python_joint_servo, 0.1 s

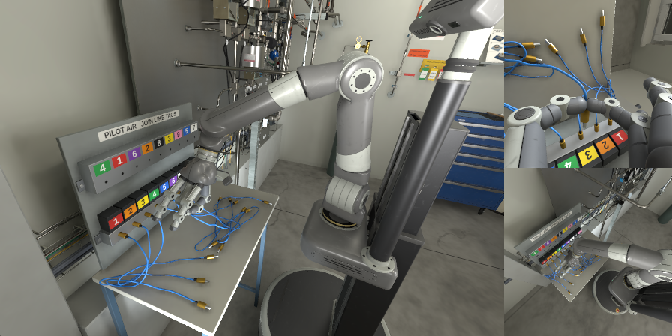R joints -71 11 -49 113 -125 -60 109, 482 322 911, 7 43 -90, 2 90 43, 0, tips 0 -15 158, 30 95 177, 0 6 160, -30 95 176. Torso joints 561. Camera 97 750 1353, 36 -82 -45, -90 -43 6
arm.servo_j([-1.241, 0.194, -0.851, 1.971, -2.174, -1.046, 1.902])
arm.gripper.move(0.000)
arm.move_thumb(0.000, -0.015, 0.158)
arm.move_index(0.030, 0.095, 0.177)
arm.move_middle(0.000, 0.006, 0.160)
arm.move_ring(-0.030, 0.095, 0.176)
torso.move(0.561)

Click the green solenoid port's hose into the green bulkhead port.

arm.servo_j([-1.142, 0.193, -0.790, 1.927, -1.917, -1.131, 1.785])
arm.move_thumb(0.000, -0.006, 0.153)
arm.move_index(0.030, 0.094, 0.177)
arm.move_middle(0.000, -0.008, 0.151)
